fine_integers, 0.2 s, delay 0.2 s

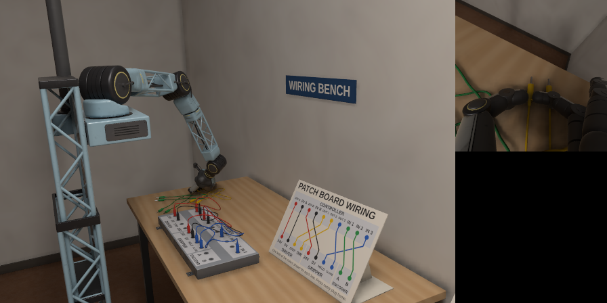R 563 584 9, -19 71 -68, 91 38 14, 6, tips 0 -17 157, 30 115 165, 0 12 157, -30 120 161. Base. Camera -149 -1488 765, 39 89 -24, 91 -41 -5
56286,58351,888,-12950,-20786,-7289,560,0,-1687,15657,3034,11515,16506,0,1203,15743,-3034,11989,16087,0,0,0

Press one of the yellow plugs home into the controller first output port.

56173,58361,1602,-12951,-20710,-7240,0,0,-459,15089,3034,10426,17250,0,-394,14892,-3034,11055,16794,14,2,0
